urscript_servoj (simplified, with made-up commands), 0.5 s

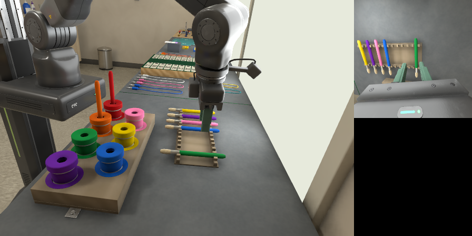R joints 12 53 66 11 65 -34, 631 -146 128, -2 19 -98, 29 -94 -18, 34. Torso joints 458. Camera 693 -635 382, -23 86 -46, 95 30 7
servoj([0.2099, 0.9251, 1.1457, 0.1991, 1.1323, -0.6012])
rq_move(177)
set_torso([0.458])

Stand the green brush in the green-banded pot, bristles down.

servoj([0.1596, 1.0615, 1.0510, 0.1258, 1.1573, -0.4774])
